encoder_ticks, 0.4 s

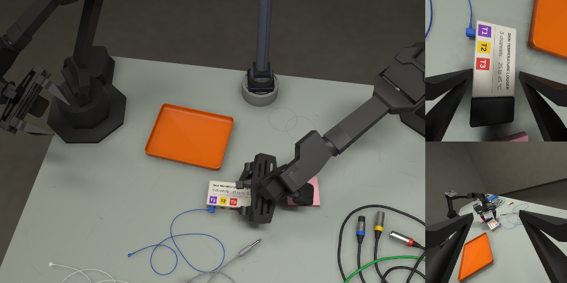R joints -59 -27 149 70 112 73, 251 -441 1048, 50 86 -7, 80 -49 -35, 66. L joints 54 45 60 30 65 130, 326 -57 836, -25 -42 -87, -97 12 22, 66. Camera 794 -102 1836, -52 -2 -85, 0 100 -2
1381,1744,3745,2848,3317,2880,66,2666,2566,2736,2385,2786,3524,66

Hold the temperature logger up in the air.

1381,1744,3745,2848,3317,2880,66,2674,2550,2763,2368,2758,3525,66
